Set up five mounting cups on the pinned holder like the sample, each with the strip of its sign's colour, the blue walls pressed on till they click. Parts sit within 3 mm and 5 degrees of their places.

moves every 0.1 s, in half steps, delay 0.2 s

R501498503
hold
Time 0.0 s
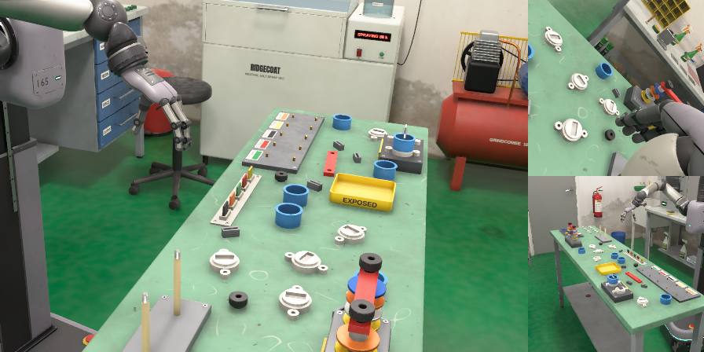C523 R463592496500600500589500454081t513490603i518589604m503590605r489590602e369535492

Ri501500500r500491501
Rm501500500r500464495
Ri502500500m502500500r502446473
Rr502455456
Rr502478459
Rr501496477
hold
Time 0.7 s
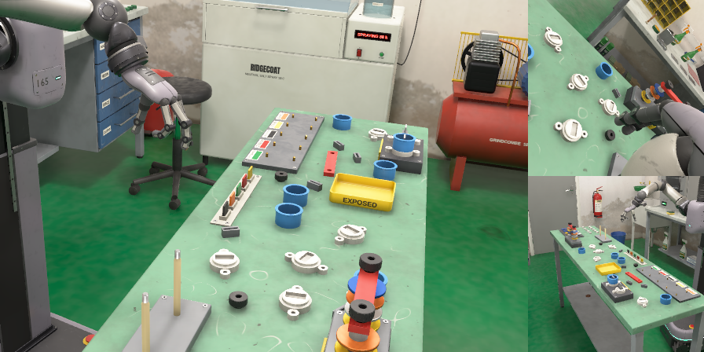C523 R463592496500600500589500454081t513490603i519589604m505590605r491538580e369535492

Rr500500497
R499500502
Re501494498
Re502486496
Re506476497
Re507470495
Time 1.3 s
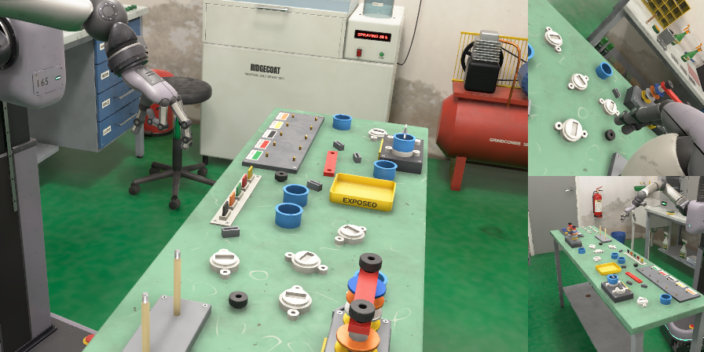C523 R463592496500600500589500454081t513489603i520589604m505590605r491534556e369535492

Re510464494
Re510462494
Re512464495
Re510468494
Re509474496
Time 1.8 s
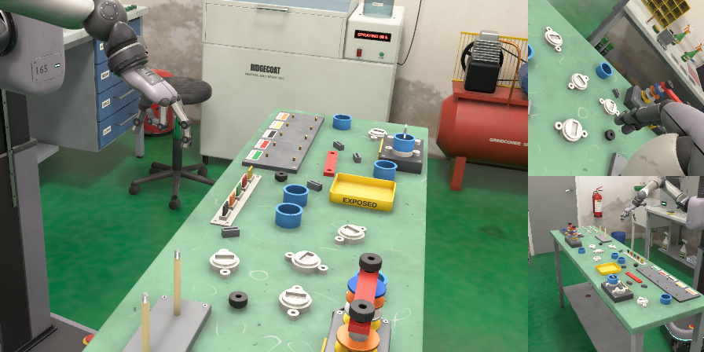C523 R463592496500600500589500454081t513489603i520589604m505590605r491534556e370529491

R501498503
hold
hold
hold
hold
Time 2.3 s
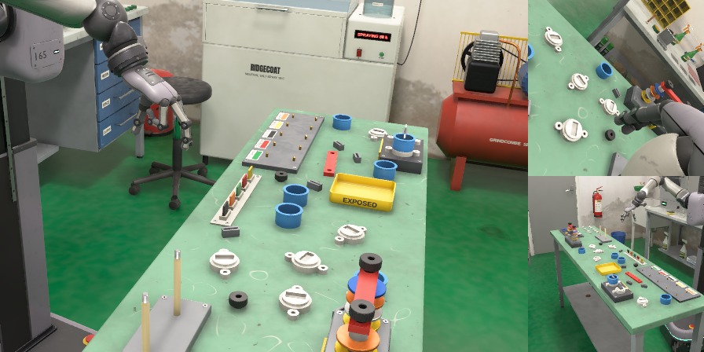C523 R463592496500600500589500454081t513489603i520589604m505590605r491534556e372524490

R502496501
R506494497498502495500
R517488489497502487500
R527480478498504478500
R539470468496504469500
R548460460495504461500
R554448452494502454500
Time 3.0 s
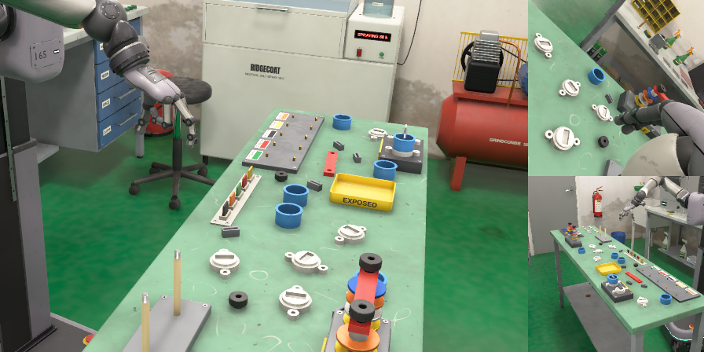C523 R466590494507600499588493453081t513489603i520589604m505590605r491534556e372525490

R556440448495500448500e488516489
R555432445495498444500e486518488
R551430445495494444500e484522487
R543430448496488446500e485528485
R532434451496482451500e479530485
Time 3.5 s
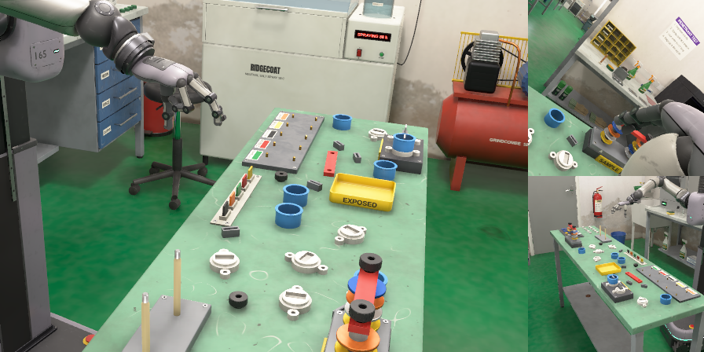C523 R478579484539592496580464453081t513489603i520589604m505590605r491534556e370528488

R519444454495476457500e476532485
R504460457495472466500e476534485
R490480459496470478500e475534487
R476502459496470491500
R462526456495472504500
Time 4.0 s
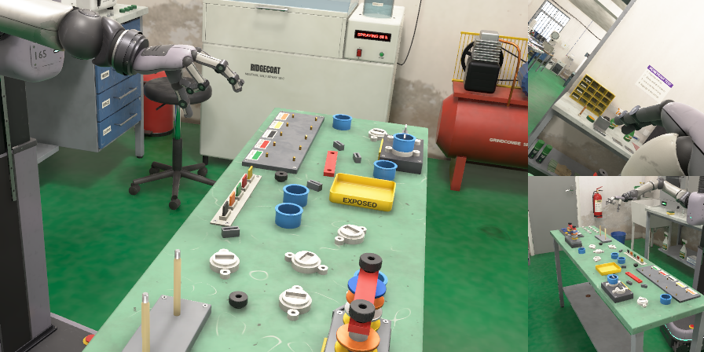C523 R484568474565576502571440464081t513489603i520589604m505590605r491534556e366533485

R450548449495476518500e474534489
R437566443496484529500e473532491
R425582432497492541500e472532492
R413594424497500550500e474530493
R406596416497508555500e478526495
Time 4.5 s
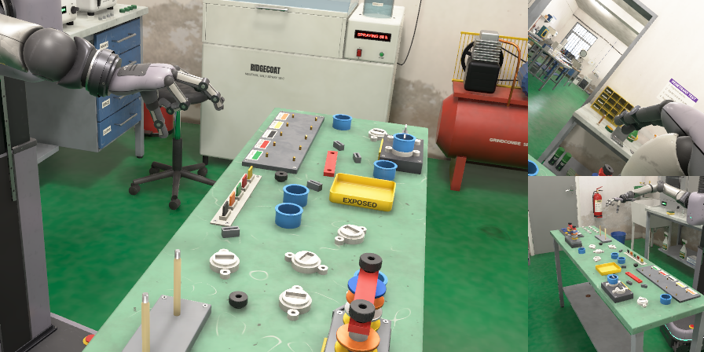C523 R475575464559580511580444479081t513489603i520589604m505590605r491534556e361539483

R399596412497516555500e479522496
R396590410497524555500e479522498
R396580415496528552500e480518499
R398568418496530547500e483520498
R406556429495528540500e485514499
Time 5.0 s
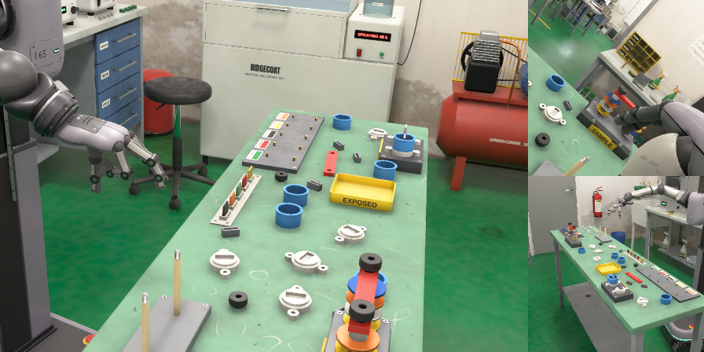C523 R456594447528596506593474472081t513489603i520589604m505590605r491534556e356544482

R417544439496526534500e484514501
R433532452495522527500e492512498
R450522465496518521500
R470512480
hold
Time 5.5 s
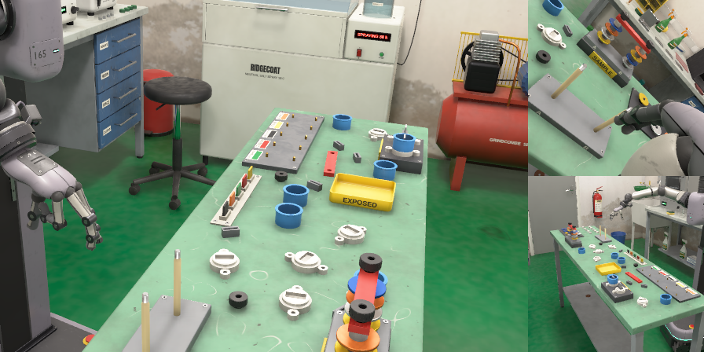C523 R438604434504600501590496456081t513489603i520589604m505590605r491534556e353548482

hold
R499500502499500502500
hold
hold
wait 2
R500496504
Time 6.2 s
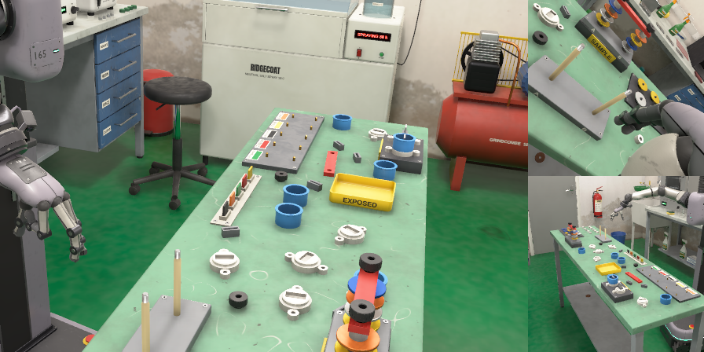C523 R435606432500600500588500453081t513489603i520589604m505590605r491534556e353548482

hold
R500496504
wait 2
B502500503
B510501513
B522501530
B534503546
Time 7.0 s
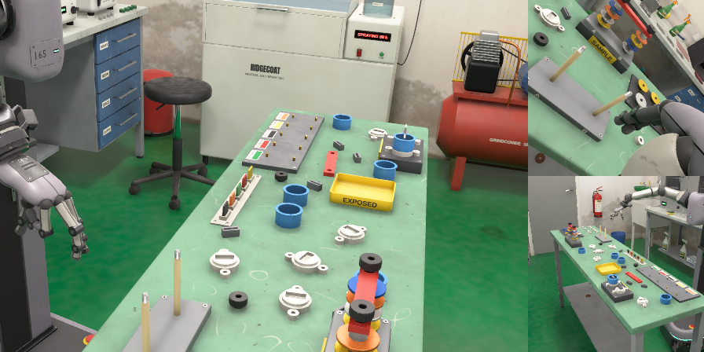C523 R436605433500600500589500454081t513489603i520589604m505590605r491534556e353548482

B542504558
B547505565
B548505567
B545504562
B538503552
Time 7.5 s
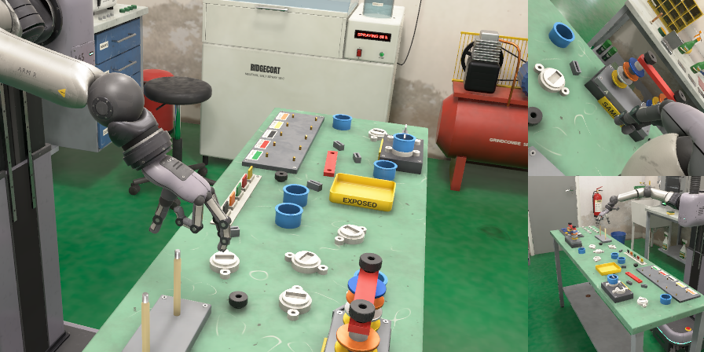C523 R486606442500600500596500472081t513489603i520589604m505590605r491534556e389548475

B527502539
B515502522
hold
hold
hold
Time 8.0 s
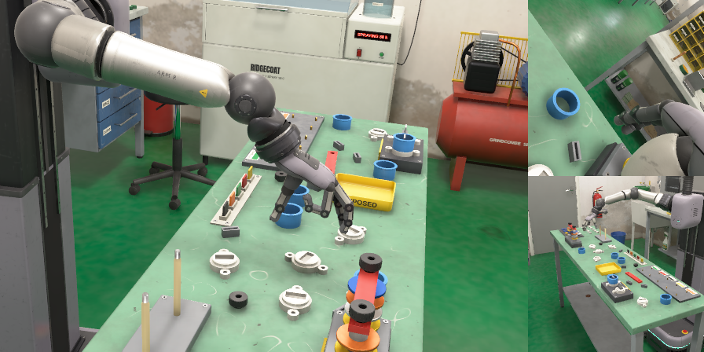C523 R522606456500600500599500487081t513489603i520589604m505590605r491534556e426548475

hold
hold
hold
hold
hold
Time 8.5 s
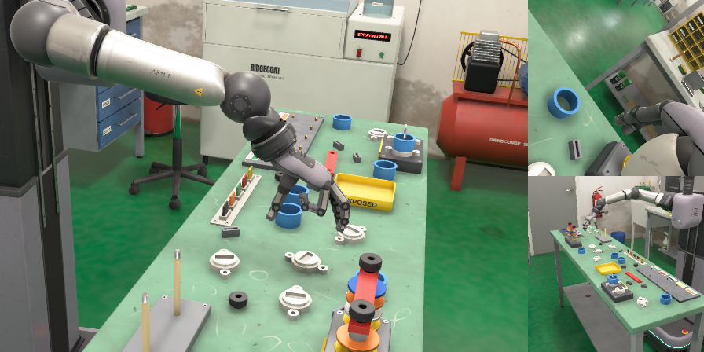C523 R520606456500600500599500486081t513489603i520589604m505590605r491534556e426548475

R503514508500498500500
R508536515
R508574515
R505602512500498500500t500504501i500494501m500496500
R502608505t500512501i500487501m500488500
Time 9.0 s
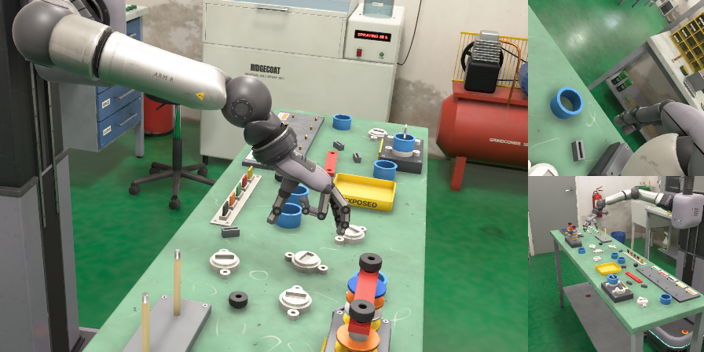C523 R521609457500600500599500487081t513489603i520589604m505590605r491534556e427548475

R498592504t500511501m500488500
R499560502t500506500i500495500m500490500
R498530504t500504500i500498500
Rt500512500i500494500m500494499r500500499
Rt500503500i500499500m500499500r501500500
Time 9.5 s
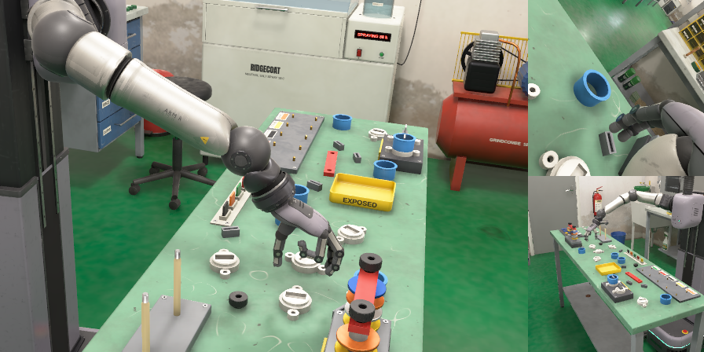C523 R522626458500600500599500488064t513500604i520577605m505577605r491534556e432551476

Rr501500500
Rt500496500r500500501
R497504501i500501500m500501500
R491530495500504500500
R485558490500508500500
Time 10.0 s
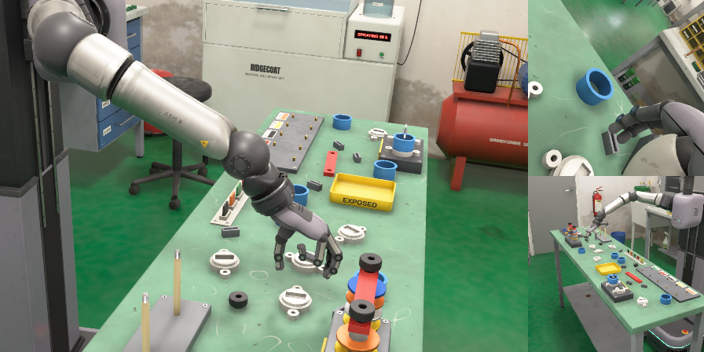C523 R521627458500600500599500488059t513504605i520576605m505575605r492534556e433552476

R485570490
R490562493t500504500i500497500m500496500
R496544498i500496500m500495500
R497526501t500504500i500496500m500495500
Rt500504500i500496500m500495500
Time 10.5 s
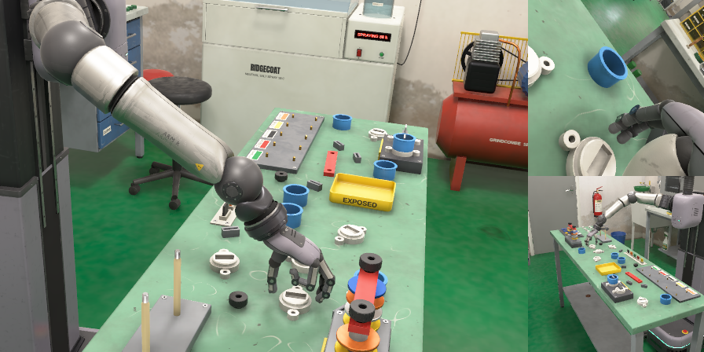C523 R520638456500600500599500484057t513505605i520574605m505574605r492534556e435555476

Rt500504500i500496500m500495500
R499500502t500504500i500496500
Rt500501500i500499500m500499500
Rt500507500i500498500m500497500r500500499
Rt500514499i500495500m500494499r500500497
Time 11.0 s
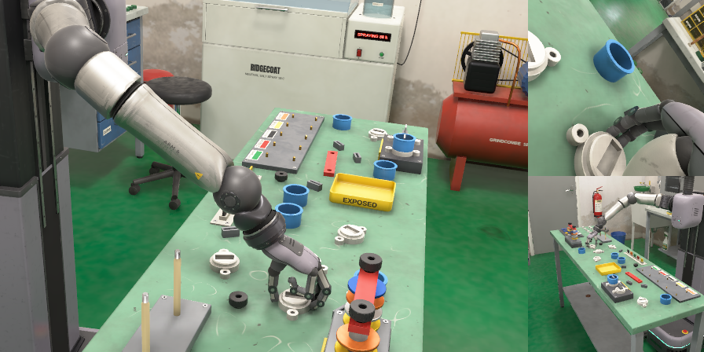C523 R519640456500600500599500484047t513509605i520569605m505568605r492534556e436556477

R500496504t501518497i499493499m500492498
R499478506t501516498
R500454513500496500500t501517497i499490499m500489498r500500498
R498434546500486500500r500500498e466472491
R498426587500474500500r500500498e458474490
R496442631500462500500t501518497r500500498
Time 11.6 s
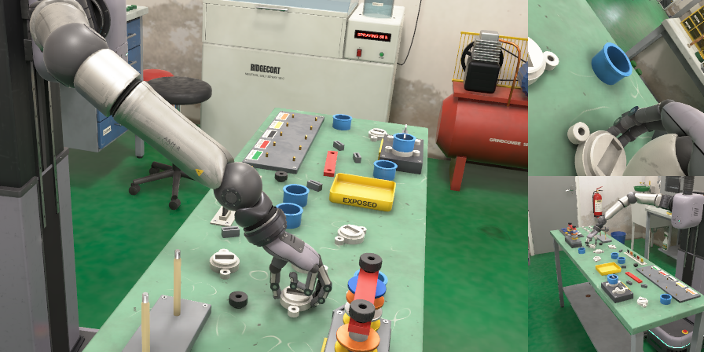C523 R520638457500600500599500485044t513511605i520568605m505567605r492534553e435555477

R497462658498454499500
R497482676500450500500r500500498
R498492683500448500500
R497496685500446500500r500501498e534478513
R496498687500444500500e551482519
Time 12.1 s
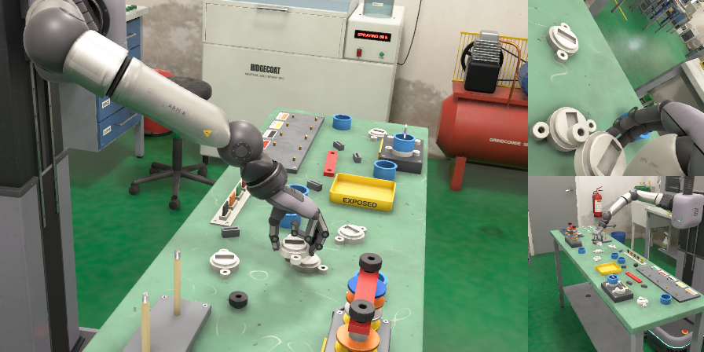C523 R519628480500600500600500509043t513511605i520567605m505567605r492534550e430550475

R496498687500444500500e561482525
R496500687502446501500
R496498687502446501500r500501499
R496500687502446501500
R496500687500446500500e592490561
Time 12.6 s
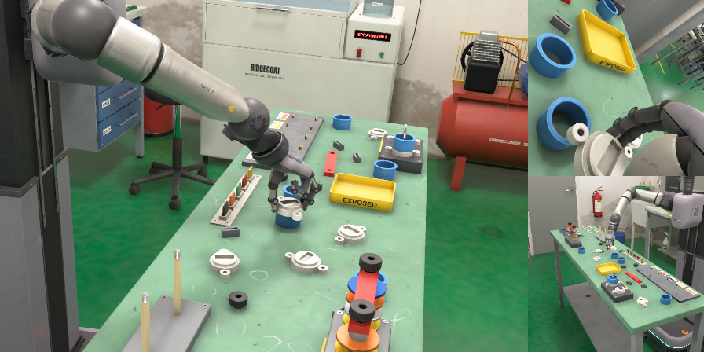C523 R519628516500600499590500544043t513511605i520567605m505567605r492535548e440546480

R496500687500446500500
R496500687500446500500
R496498687502444501500
R496498687502444501500e586528590
R495498684502446501500e580540593
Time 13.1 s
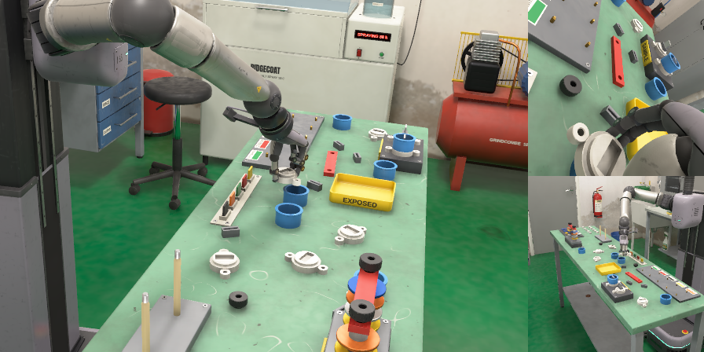C523 R519628552500600499568501574043t513511605i520567605m505567605r492536547e459543492

R495498680503448499500e573546598
R496498669501452498500e565550601
R495500639501460498500e549542588
R497500606501470498500e534536569
R496500565503482499500e520524544
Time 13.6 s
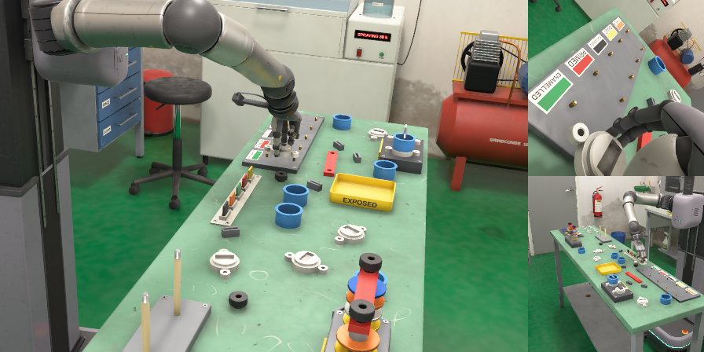C523 R518628587500600499537501593043t513511605i520567605m505567605r492536547e474550511

R497500532502490501500
R498500512
hold
hold
hold
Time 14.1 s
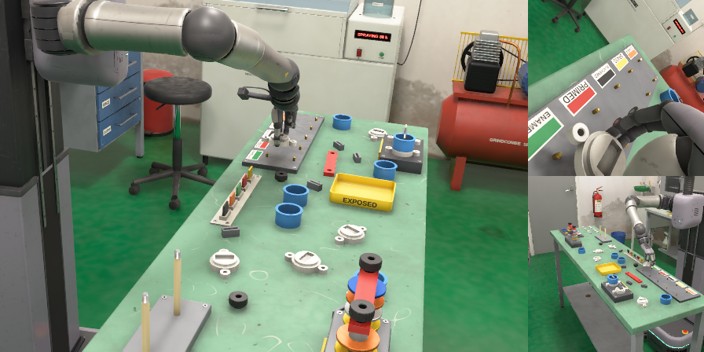C523 R518628601500600500524500597043t513511605i520567605m505567605r492536547e479555520

hold
hold
R498498499
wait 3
R503520490499500497500
R507538481
R507546481
R504538488
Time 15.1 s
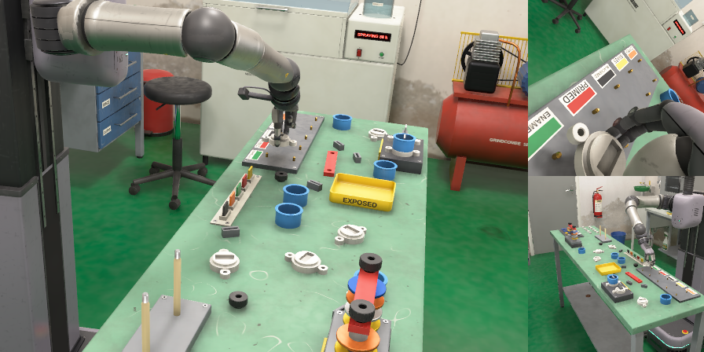C523 R518629600500600500523500597043t513511605i520567605m505567605r492536547e479555520

R502530496
R500524500
R499518502
hold
hold
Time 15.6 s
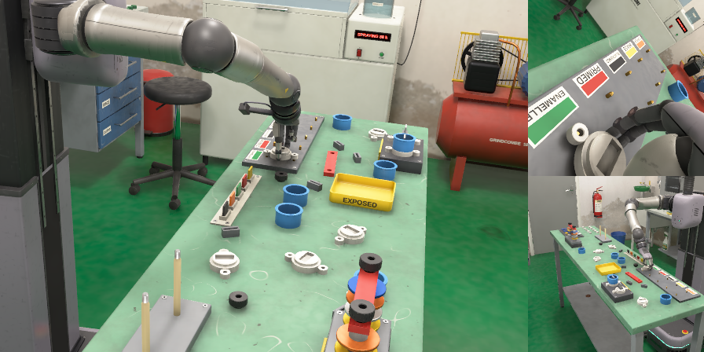C523 R519636598501600500523500597043t513511605i520567605m505567605r492536547e479559520

hold
Rt500509499i500496500m500495499
Rt501500500i500499500m500499500
Rt500499500i500502500m500502500
Rt500497500i500503500m500503500
R498500499t500497500i500504500m500504500
Rt500495500i500505500m500507500r500499502
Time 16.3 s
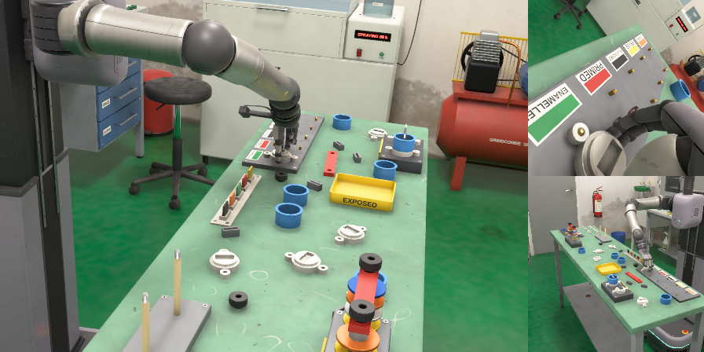C523 R519637598501600500524500597047t513509605i520569606m505568605r492536547e479560520

Ri500505500m500507500r500499504
Rt500498500i500503500m500506500r500498505
Rr500499505
Rm500500499r500499504
R499488502m500498500r500500503
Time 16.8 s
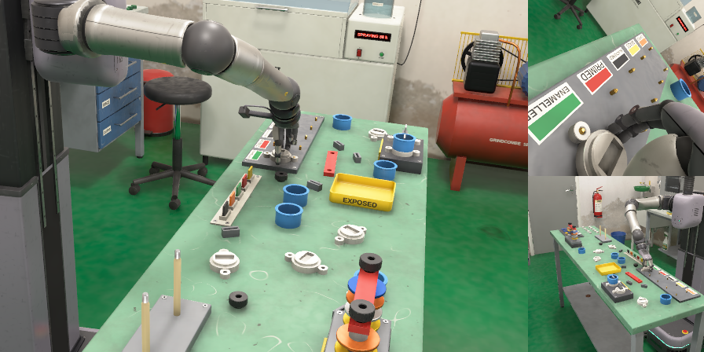C523 R519638598501600500523500597058t513504605i520574606m505576605r492534551e479560520

R499470502
R495452484500504500500t500498500i500501500m500500501
R485442450500514500500m500501500e476446447
R477448409500528500500e459432423
R469464373500540500500e442426407
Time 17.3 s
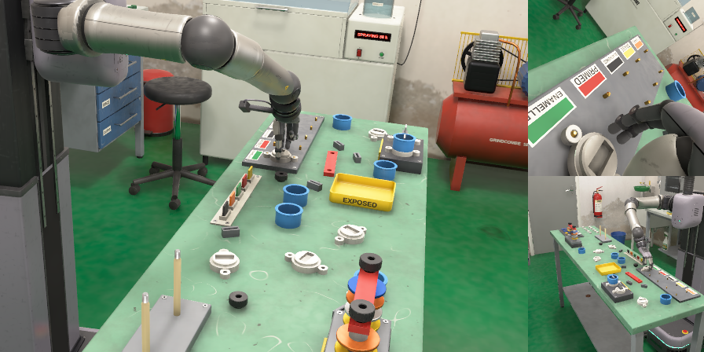C523 R519633597501600500525500597058t513504605i520575606m505575605r492534555e479558519

R462480352500546500500e427426402
R458490341499550502500e415434402
R456496337501550503500e406450404
R456498337501552503500e395470403
R456498337502552501500e381494400
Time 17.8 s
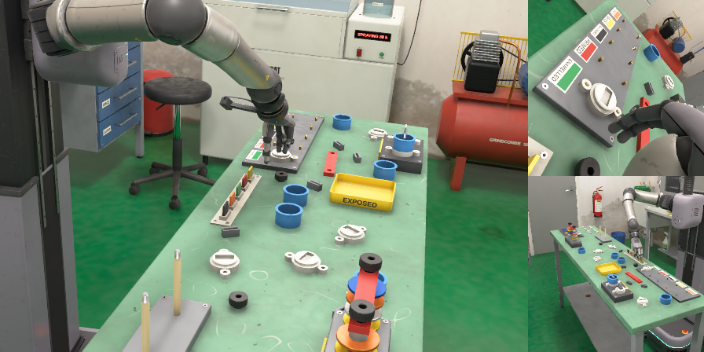C523 R513627570501600499550500587060t513503605i520575606m505576605r492534555e468544502

R456498337500552500500e368512403
R457498338500552500500e357528410
R458498337500552500500e350542425
R458500337499552502500e342558436
R458500337499552502500e332586451
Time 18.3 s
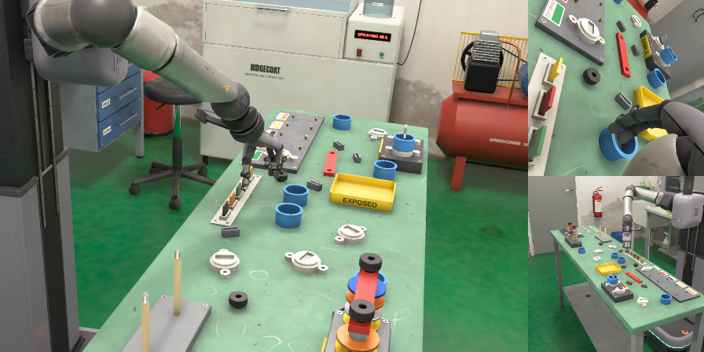C523 R505627537501600500577499564060t513503605i520575606m505576605r492534555e444542482

R457500338499552502500e326622471
R459500339500550500500e334650495
R459502344500548500500e360648518
R460502346499548502500e388622530
R464502364499542502500
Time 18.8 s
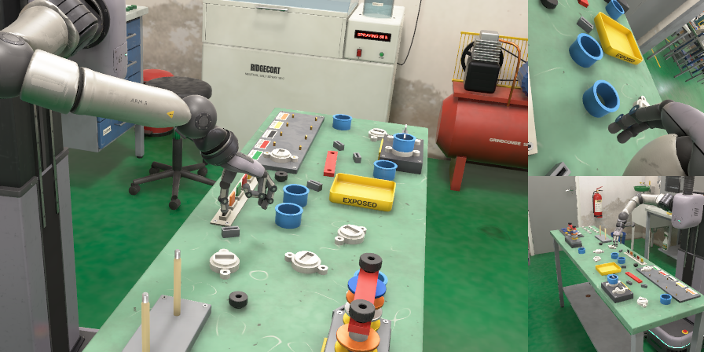C523 R498627505501600500594499533060t513503605i520575606m505576605r492534555e411560473

R469500390499534502500
R480500422499524502500
hold
hold
R498498495
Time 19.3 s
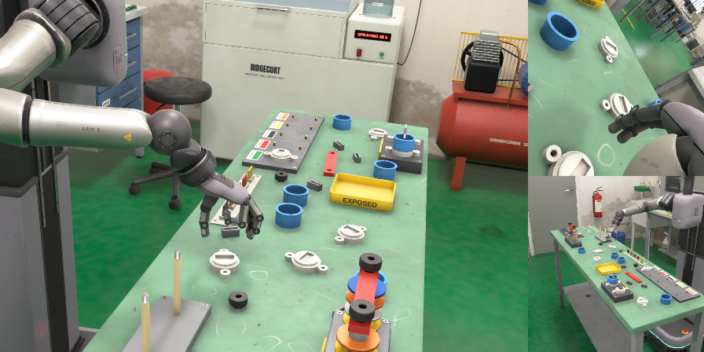C523 R492627482501600501600499510060t513503605i520575606m505576605r492534555e395577477

hold
R500498500
hold
R500516504
R498546508
R497566510
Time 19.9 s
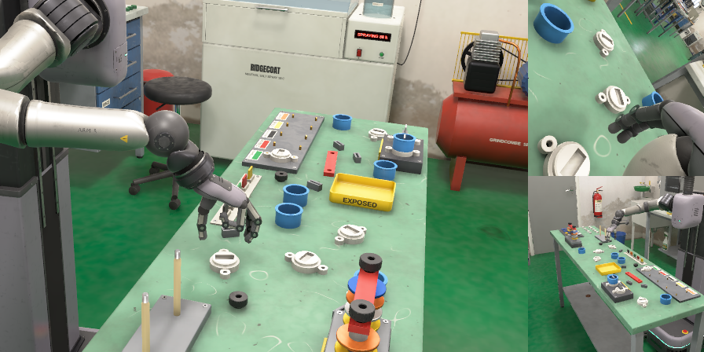C523 R491627480500600500600500508060t513503605i520575606m505576605r492534555e394577478

R498568508e507504499
R497554505t500505500i500496500m500495500e507504499
R498536504
R499520502m500495500
Rt500505500i500496500m500495500
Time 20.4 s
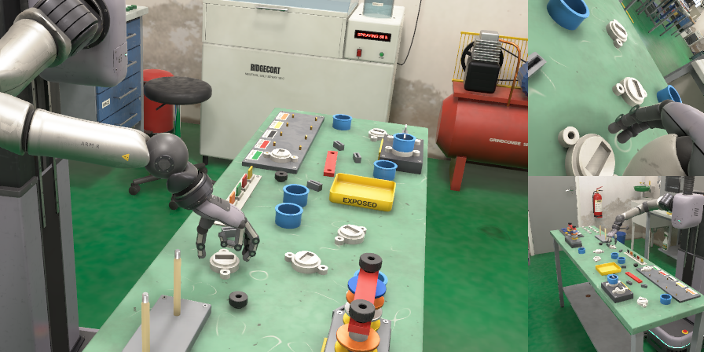C523 R491638481500600500600500508059t513503605i520575606m505575605r492534555e395577477

Ri500496500m500496500
R501500503t499504500i500496500
Rt500503500i500499500
Rt500510499i499496499m500496499r500500498
Rt501517498i499493499m500493498
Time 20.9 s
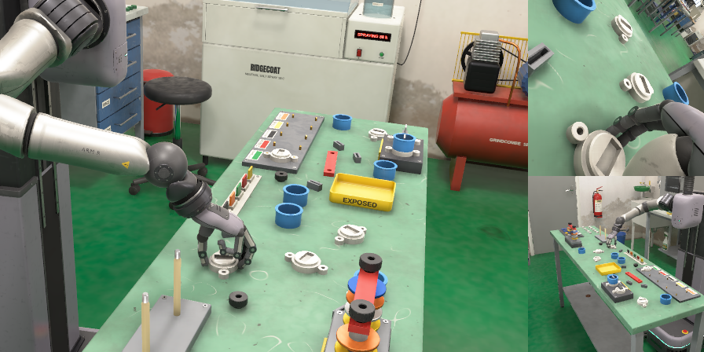C523 R491640481500600500600500508047t513509605i520569606m505568605r492534555e396577477

Rm500492498r500500497
Rt501518497i499491499m500490498
R503498504i499490499r500500498
Rt501517497r500500498
Rt501516498i500491500m500491499r500500498
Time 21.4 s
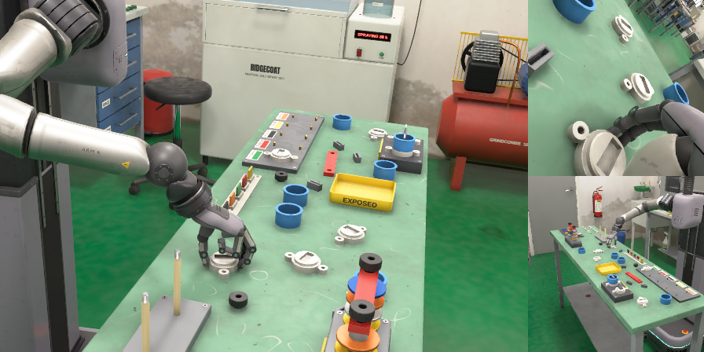C523 R491640482500600500600500508043t513512604i520568605m505567605r492534552e396577477

Rt501515498i500492499m500492499r500500498
Rt501514498i500493499m500493499r500500498
Rt501511499i499495500m500494499r500501498
Rt500509499i499496500m500495499r500501498
R501496503
R501478503t501515498i499492499m500492498r500501499
R503456511500498500500t501518497i499491499m500491498
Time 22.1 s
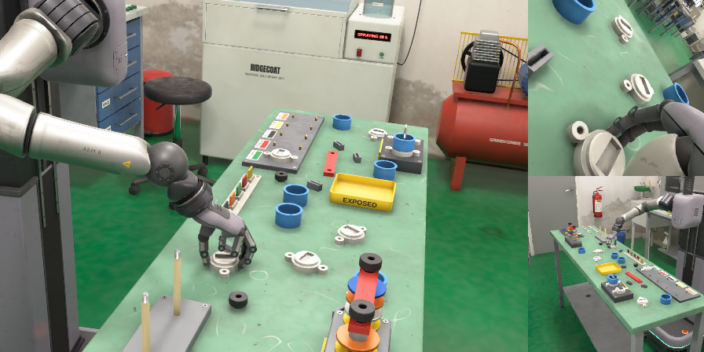C523 R491640482500600500600500508044t513511605i520568606m505567605r492535548e396577477

R513436540500490500500t501519497i499490499
R524428575500480500500m500491498
R539442617500468500500
R547462644498460499500
R551482659497456501500
